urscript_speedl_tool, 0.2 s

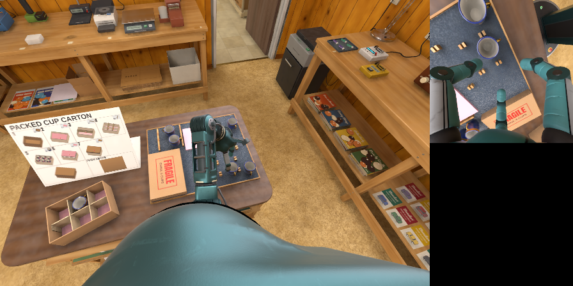R 36 692 371, 11 97 -21, -69 -8 -72, 72, tips 0 -44 152, 39 22 152, -38 22 153. Base. Camera 824, 0 83 55, 100 0 0

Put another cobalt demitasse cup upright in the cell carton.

speedl(in_tool([0.075, -0.066, 0.054, -0.44, 0.51, 0.09]), a=5)
rq_move(130)
set_thumb([0.000, 0.000, 0.000])
set_index([0.000, 0.000, 0.000])
set_middle([0.000, 0.000, 0.000])
set_base([0.000, 0.000, 0.00])
